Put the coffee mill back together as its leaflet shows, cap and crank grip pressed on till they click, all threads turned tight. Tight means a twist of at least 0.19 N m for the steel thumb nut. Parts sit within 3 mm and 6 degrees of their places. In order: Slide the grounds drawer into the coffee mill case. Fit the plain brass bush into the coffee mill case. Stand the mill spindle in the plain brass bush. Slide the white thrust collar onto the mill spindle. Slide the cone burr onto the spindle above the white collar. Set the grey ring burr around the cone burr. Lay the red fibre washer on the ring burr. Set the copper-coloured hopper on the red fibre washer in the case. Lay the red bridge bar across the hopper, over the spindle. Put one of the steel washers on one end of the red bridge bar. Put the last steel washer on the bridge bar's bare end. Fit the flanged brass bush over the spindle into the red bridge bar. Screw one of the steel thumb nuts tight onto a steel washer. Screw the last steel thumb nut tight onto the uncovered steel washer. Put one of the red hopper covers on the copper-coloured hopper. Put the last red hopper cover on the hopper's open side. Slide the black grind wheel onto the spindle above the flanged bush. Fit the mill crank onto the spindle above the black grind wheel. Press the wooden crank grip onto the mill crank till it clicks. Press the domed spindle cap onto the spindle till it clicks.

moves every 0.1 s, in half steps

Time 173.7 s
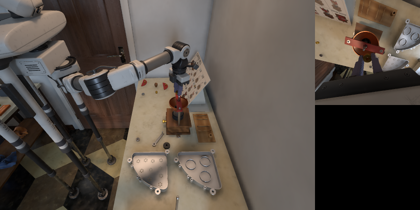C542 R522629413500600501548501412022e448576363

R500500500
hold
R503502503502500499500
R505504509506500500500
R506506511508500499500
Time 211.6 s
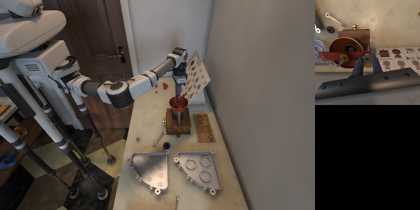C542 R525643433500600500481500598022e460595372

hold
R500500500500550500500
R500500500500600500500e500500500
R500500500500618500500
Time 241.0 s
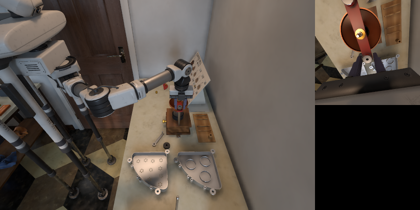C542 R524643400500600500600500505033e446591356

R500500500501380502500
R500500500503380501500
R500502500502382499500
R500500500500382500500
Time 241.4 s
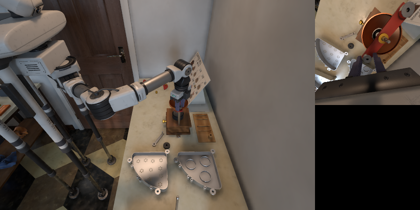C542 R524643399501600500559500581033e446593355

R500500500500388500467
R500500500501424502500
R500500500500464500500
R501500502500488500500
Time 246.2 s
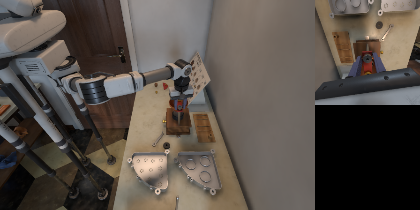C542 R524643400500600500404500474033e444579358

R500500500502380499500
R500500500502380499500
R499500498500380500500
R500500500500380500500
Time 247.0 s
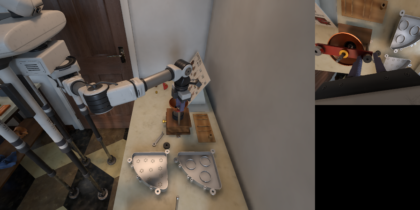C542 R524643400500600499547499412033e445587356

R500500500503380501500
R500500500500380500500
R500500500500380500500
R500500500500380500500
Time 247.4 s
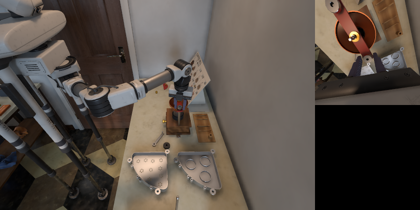C542 R524643400500600500598500481033e445590356

R500500500501380502500
R500500500501380502500
R500500500500380500500
R500500500502380499500
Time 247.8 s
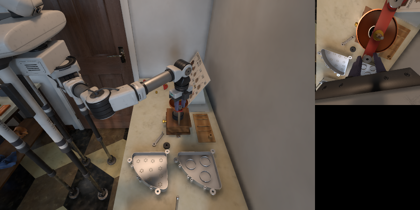C542 R524643400500600500576500565033e446593355

R500500500501380502500
R500500500501388502467
R500500500500424500500
R500500500500464500500
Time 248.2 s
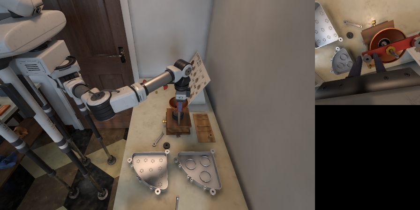C542 R524643399500600500510500600028e446594355

hold
hold
R500500500500500500500
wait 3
R500500500500550500500
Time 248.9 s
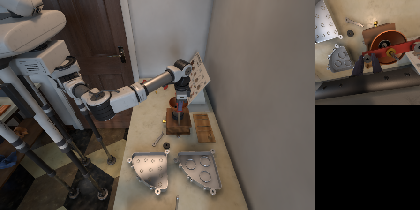C542 R524643400500600500505500600022e446595355

R500502500500600500500e500500500
R500502500500618500500
R500500500499620498500
R500502500497620499500
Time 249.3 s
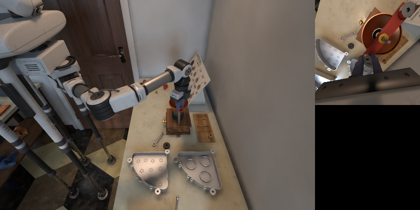C542 R524643399500600500576500565022e446593355

R500502500498620501500
R500502500500620500500
R500502500500620500500
R500502500498620501500
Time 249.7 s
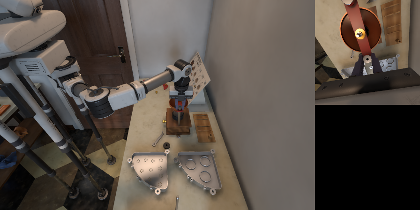C542 R524643399500600500600500493022e445591355

R500502500498620501500
R500502500498620501500
R500502500499620498500
R500502500497620499500
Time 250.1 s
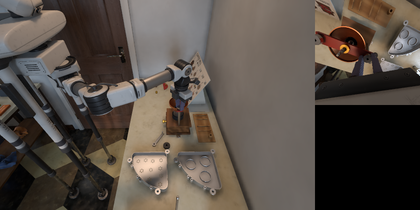C542 R524643400500600500547500412022e445588356

R500502500498620501500
R500502500498620501500
R500502500498620501500e500486504
R500502500498620501500
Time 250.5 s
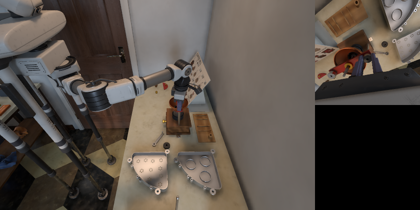C542 R524643400500600500471500404022e445584357

R500502500498620501500
R500502500498620501500
R500502500498620501500
R500502500498620501500
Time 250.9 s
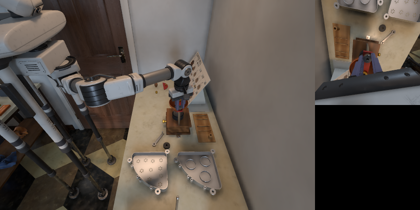C542 R524643400500600501407501463022e444580358

R500502500498620501500
R500502500498620501500
R500502500498612501511e499482509
R500502500498576501500
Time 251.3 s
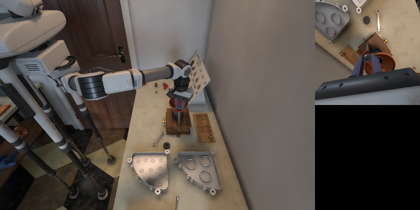C542 R524643400501600500418501557022e444575360

R500502500498536501500
hold
hold
hold
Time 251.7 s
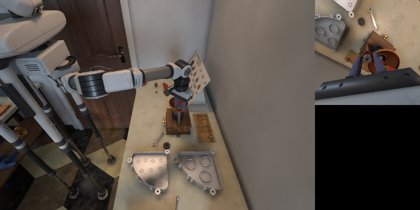C542 R524644400501600500428501569033e444574360

hold
hold
R499500498500454500500
R499500498501406502500
R500500500501388502500
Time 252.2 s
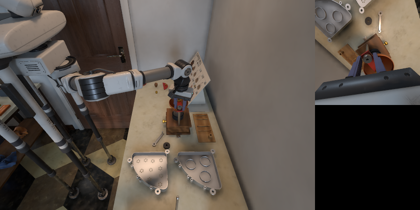C542 R524644399500600500405500531033e444576359

R500500500502388499500
R500500500502386499500
R500500500500386500500
R500500500500386500500
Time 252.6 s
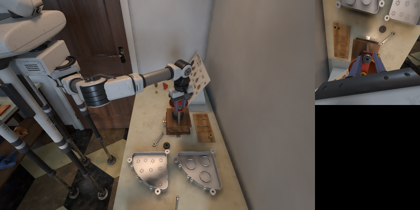C542 R524643399501600500414500450033e444581358

R500500500501386502500
R500500500500388500500
R501500502502388499500
R500500500500386500500
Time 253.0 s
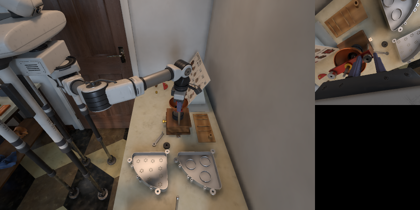C542 R524643399500600500480500402033e445585356

R500500500500386500500
R500502500501386502500
R500500500501388502500
R501500502502388499500
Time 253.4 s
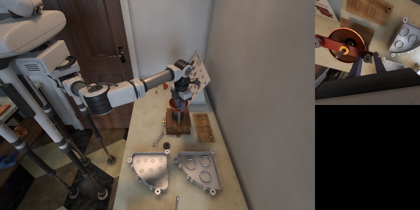C542 R524643400500600500561500420033e445588356

R500500500502386499500
R499500498500386500500
R500500500500394500467
R500500500500428500500
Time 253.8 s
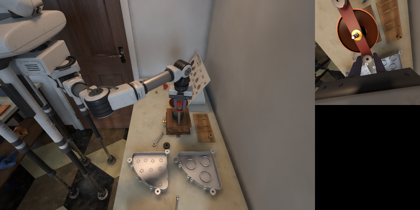C542 R524643399501600500599499487033e445591355

R500500500500466500500
hold
R500500500500498500500
hold
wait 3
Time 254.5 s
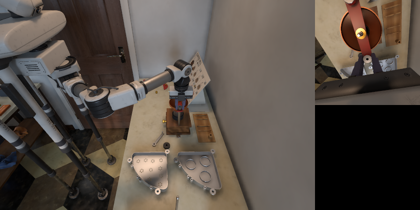C542 R524643399501600500600499496023e445591355

R500500500500544500500
R500500500500590500500
R500500500500606500500
R500500500500606500500e501494502
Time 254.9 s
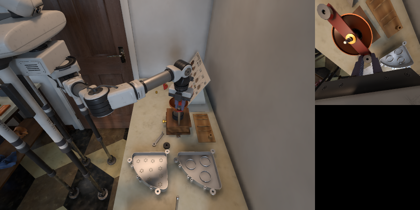C542 R524643399501600500589499455022e445589356

R500500500498608501500
R500500500498608501500
R501500502498608501500
R500500500497606499500
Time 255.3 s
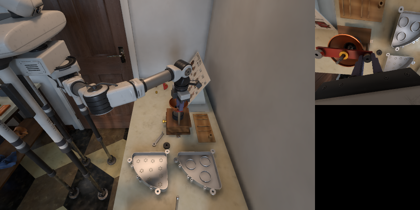C542 R524643399500600500520500402022e445587356

R500500500497606499500
R500500500498608501500
R500500500498608501500
R501500502498608501500
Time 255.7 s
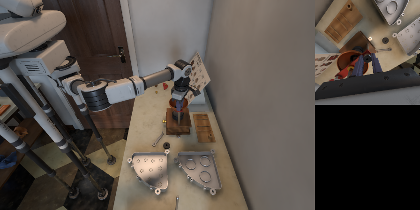C542 R524643400500600500444500417022e445584357

R500500500498608501500
R500500500498602501500
R500500500498578501500
R500500500498554501500
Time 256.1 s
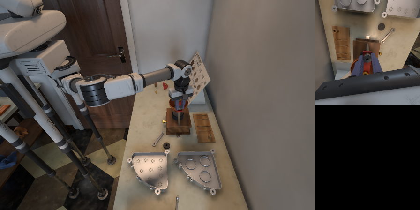C542 R524644400500600500403500475022e444580358

R500500500498542501500
R500500500498538501500
R500500500498524501500
hold
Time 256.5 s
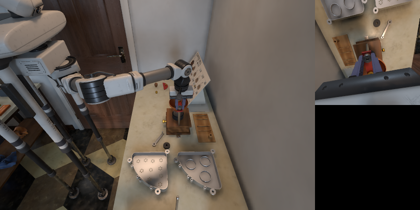C542 R524644400500600500400500500022e444578359

R500500500500502500500
hold
R500500500500502500500
R500500500500514500500
R500500500500528500500e499502498
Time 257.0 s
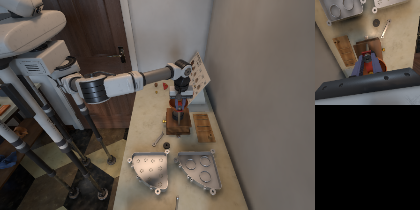C542 R524644400500600500400500505022e444578359

R500500500500536500500
R500500500500534500500
R500500500500522500500
hold
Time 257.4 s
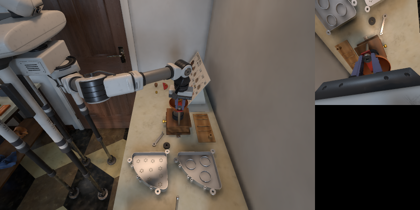C542 R524644400500600500403500525022e444578359

hold
R500500500500502500512
hold
hold
hold
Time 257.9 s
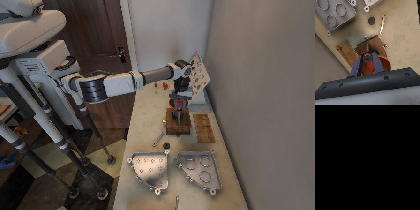C542 R524644400501600500403501526034e444577359

hold
hold
R500484500
R498464507500496500494
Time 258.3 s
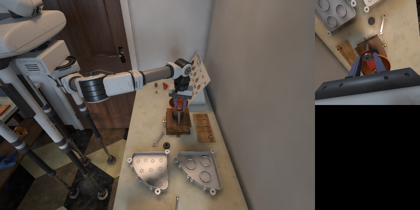C542 R524641400500600500404500526034e444577359

R489440528500476500500e500490504
R479428551500454500500e504498505
R473440564500440500500e508496510
R472462566501434502500
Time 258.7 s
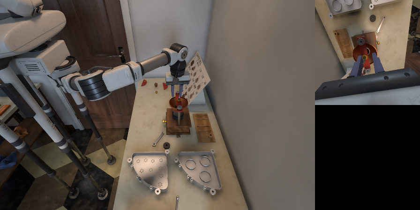C542 R520628411501600500400501491028e444575360

R473484564501432502500
R476502560500432500500
R472518568500432500500
R468528579501432502500
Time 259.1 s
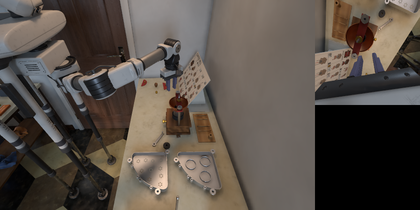C542 R514630426500600500418500443028e448576363

R467534581501432502500
R468536579502432499500
R469536576502432499500
R470534573500432500500
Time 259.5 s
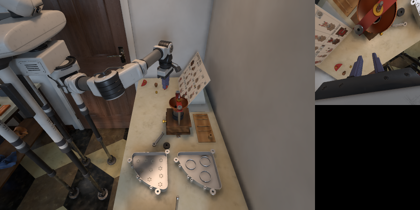C542 R508636441500600500451500413028e454581368

R470534573501432502500
R470534573501432502500
R469536571502432499500
R467536572502432499500
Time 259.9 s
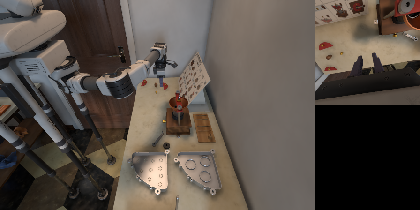C542 R501644457500600500501500400028e460586376

R470534573500432500500e530530546
R470534573501432502500e530530551
R469534571501432502500e528532551
R469534571500432500500e524526553
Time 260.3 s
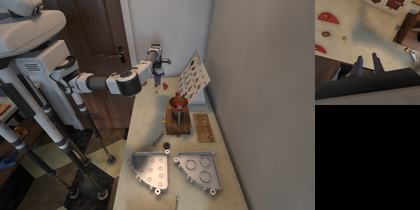C542 R494652474499600500556500417028e467593387

R470536573502432499500
R470534573502432499500
R469534571500432500500
R469534571500432500500
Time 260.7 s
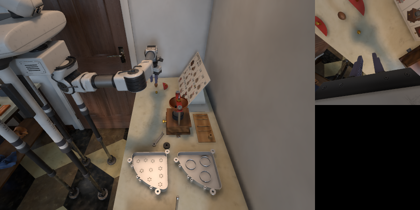C542 R487660490500600499590500455028e471597400

R470534573501432502500
R470536573501432502500
R470536573502432499500
R469534571502432499500
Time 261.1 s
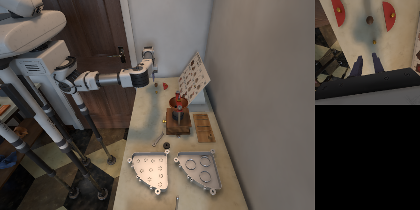C542 R481668507500600500600500505028e474602415

R469534571500432500500
R470534573501432502500
R470536573503432501500
R469536571502432499500
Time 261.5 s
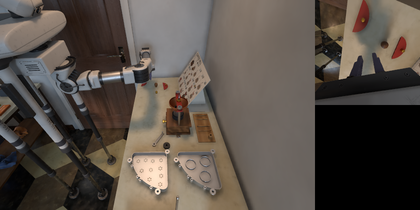C542 R474675522500600500584500554028e473607431

R469534571500430500500
R469534571501432502500
R469534571503434501500
R472532566502436499500
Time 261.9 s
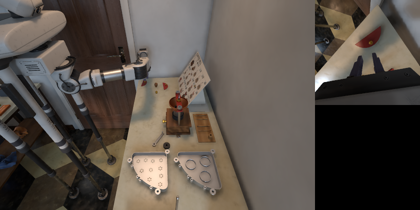C542 R467683538499600500547500588028e469611447

R479524551500450500500
R487516533500468500500
R495508515502486499500
R498502505502496499500
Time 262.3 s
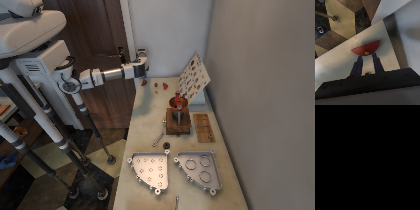C542 R465686544500600500528500596028e466613455

hold
hold
R500510500
R499520498
R497530499
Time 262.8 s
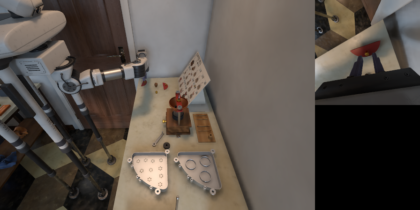C542 R465687544500600500528500596028e466615455

R497536499
R499534498
R500526500
hold
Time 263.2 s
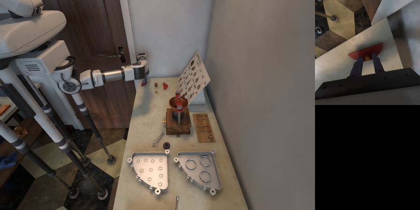C542 R465695544500600500528500596028e465618456

hold
R500500500500500500472
hold
hold
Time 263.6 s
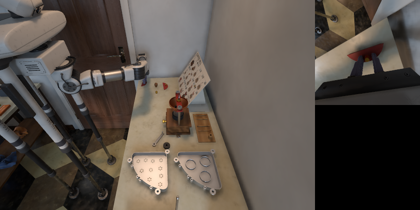C542 R465695544500600500528500596018e465618456

hold
hold
hold
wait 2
R500484500
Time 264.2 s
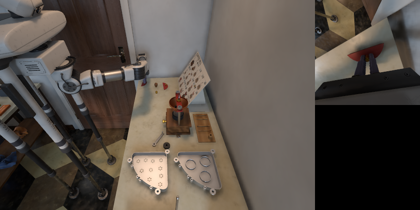C542 R465695544500600500528500596011e465618456

R502464495500502500500
R512446474500518500500
R521438449500534500500
R529438429500548500500e528476421
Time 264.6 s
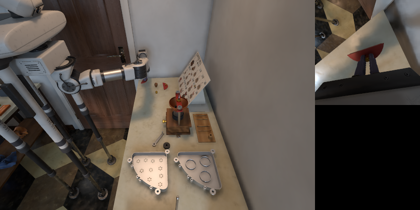C542 R468683536500600500544500590011e469612449

R533446417500556500500e526478415
R534450410498560501500
R534450410498562501500
R536450409500562500500
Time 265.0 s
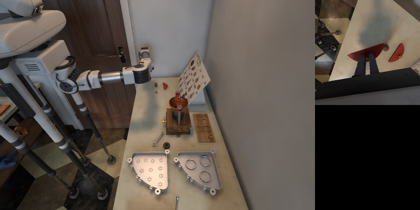C542 R474673520500600500576500565011e473607430

R536450409500560500500
R537450411500560500500
R535450412498560501500
R535450412498560501500
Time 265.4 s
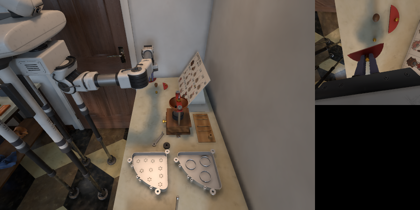C542 R483661498500600501598500520011e473600410

R534450410498562501500
R536450409500562500500
R536450409500560500500
R535450412498560501500
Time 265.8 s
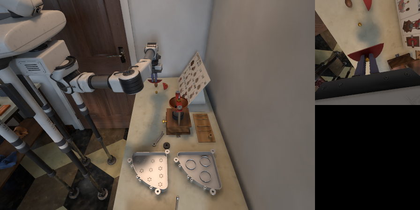C542 R490650478500600501596500474011e469593392

R535450412498560501500
R535450412500560500500
R536450409500560500500e463474437
R536450409498560501500e464476445
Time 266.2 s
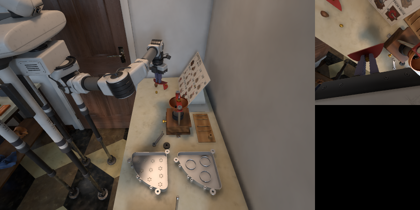C542 R498639458500600501575501434011e461587377

R534450410498560501500e465476451
R535450412497558499500e461470455
R536452409497556499500
R536454409500554500500
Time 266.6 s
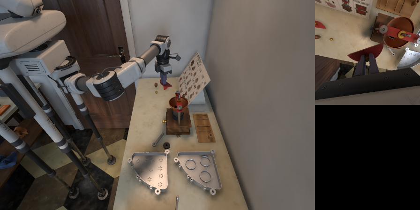C542 R505629438500600500540500408011e453581367

R535462412500554500500
R532488420500556500500
R529518429498558501500
R524548440498548501500
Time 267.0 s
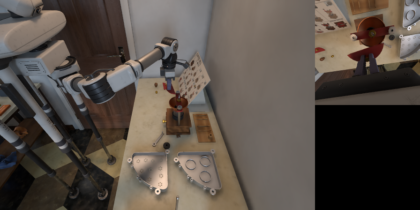C542 R512628422500600500498500400011e447579361

R518564452499534498500
R509558473499518498500
R503542490
R502522499
